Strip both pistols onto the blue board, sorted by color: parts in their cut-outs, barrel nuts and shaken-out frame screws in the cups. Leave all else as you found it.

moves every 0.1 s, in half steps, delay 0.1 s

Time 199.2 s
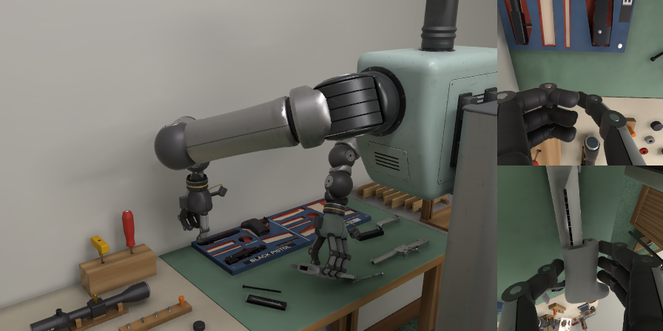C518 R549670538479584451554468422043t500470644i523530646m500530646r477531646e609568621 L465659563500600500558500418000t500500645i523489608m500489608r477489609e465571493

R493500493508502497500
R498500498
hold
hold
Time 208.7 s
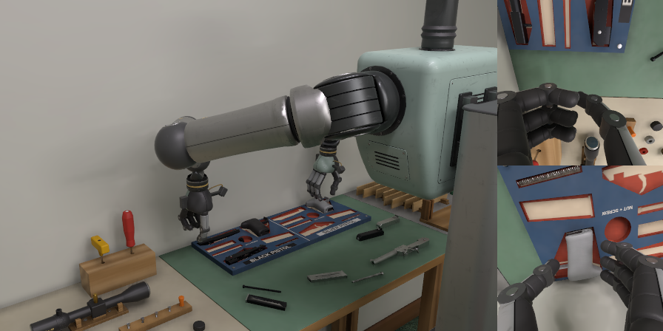C518 R567666665497600501415498447054t500463645i523535646m500535646r477535646e622556627 L466659563500600500557500418000t500500645i523489608m500489608r477489609e465571493

R564492442502456498500 L586502509507524495500e497476510
R590488417502438498500t500505500i500495500m500496500r500495500 L621504514509536491500e500480516
R604486401500428498500t500505500i500495500m500496500r500495500 L643508515511542489500e507502521
R606486397501424496500t500505500i500495500m500496500e608484492 L645508515513542490500e513522522
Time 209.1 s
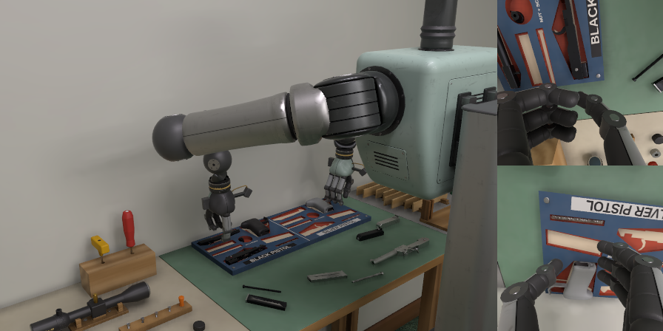C518 R582664650497600502440500420046t500468645i523530646m500531646r477530646e639550629 L486660566506600505539502408000t500500645i523489608m500489608r477489609e465567494

R604492397501424496500m500496500r500497500e611504482 L643510515515540490500e517526526
R604498397499424496500t500507499i500497500r500497500e612514474 L645510515515542490500
R602504398498424498500t500501500i500499500m500500501r500499500e599510469 L641506515517542490500
R604508397498422498500t500503499i500499500m500499500r500499500e602516459 L643504515519540490500
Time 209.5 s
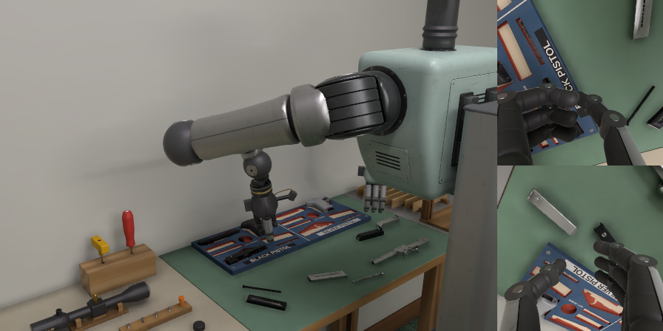C518 R605663628498600501493501400036t500473645i523526646m500527646r477526646e664549625 L518662570516598513509512401000t500500645i523489608m500489608r477489609e468572500

R604514397499424496500t500499500i500501500m500499500e597520452 L643502515519540492500e537544541
R604522399499426496500e590522447 L645502515521540495500e546546548
R588534413498434498500 L645504517523540495500e550540551
R565540434498450500500 L641504517523540495500
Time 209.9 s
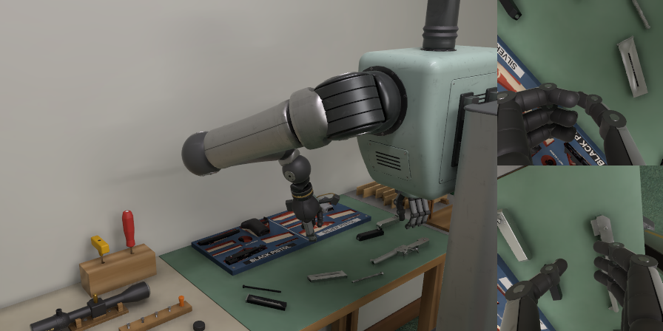C518 R627667606500600500546501411035t500473645i523526646m500526646r477526646e686553614 L550663574526594521480526406000t500500645i523489608m500489608r477489609e476581509

R535536460500470498500 L643508515523540497500
R512522485e503514496 L637510514525536497500
R501512496 L641512515527538497500
L641514515526538499500e576530550
